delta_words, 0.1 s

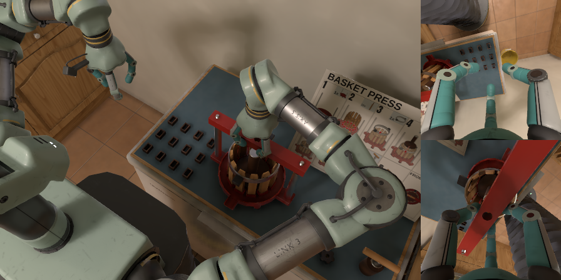R 93 736 445, 3 100 4, -58 5 -81, 40, tips 0 -30 150, 23 14 147, -23 15 147. L -254 649 568, 0 100 0, -95 0 30, 47, tips 0 32 146, 28 -16 147, -28 -16 147. Base. Camera 990, -2 85 52, 100 3 0

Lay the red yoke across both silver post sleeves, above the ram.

R down 5 near 1 tipaway 0 close 15t500519493i494487496m506487495 L right 0 tipaway 0 open 1t500500501i500499500m500500500 B500500500
